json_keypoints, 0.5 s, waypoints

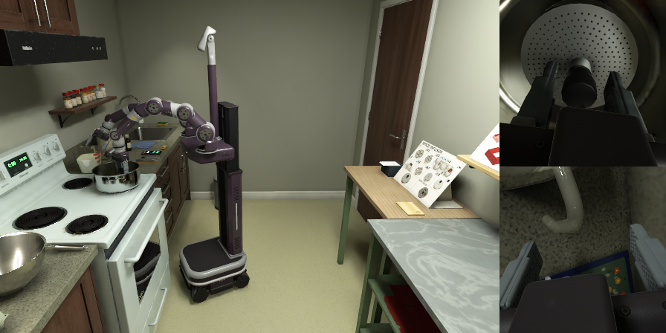R 663 -456 172, 59 20 -79, 79 -35 50, 94. L 526 19 141, -1 0 -100, -52 86 1, 50. Base. Camera 590 1860 808, -41 -84 -35, -90 43 0
{"right": {"points": [592.4, -479.7, 266.8, 617.7, -436.2, 143.9, 707.8, -476.4, 201.1]}, "left": {"points": [526.5, 18.4, 261.2, 507.4, 48.9, 141.5, 543.7, -11.4, 141.0]}, "base": [0.0, 0.0, 0.000]}

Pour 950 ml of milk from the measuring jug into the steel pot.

{"right": {"points": [592.6, -480.7, 266.1, 618.3, -437.1, 143.3, 708.1, -477.7, 200.5]}, "left": {"points": [506.0, 24.8, 288.9, 505.7, 49.5, 166.3, 541.3, -10.8, 174.3]}}
